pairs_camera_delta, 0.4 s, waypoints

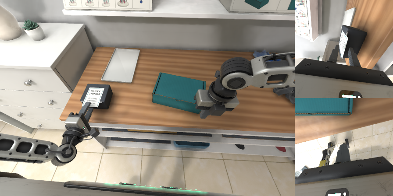R 212 64 465, 0 59 81, 100 6 -4, 0. L -264 43 558, 6 -70 71, -1 72 70, 30. Base. Head 4 54. Camera 556, 0 -59 -81

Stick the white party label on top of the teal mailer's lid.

R: position x=-1 y=+0 z=+0 grip=+1 | L: position x=+1 y=-8 z=+6 rotation rx=-0.1 ry=-0.3 rz=-0.4 | base forward=+0 left=+0 turn_left=+0.0 | head pan=+0.1 tilt=-0.1
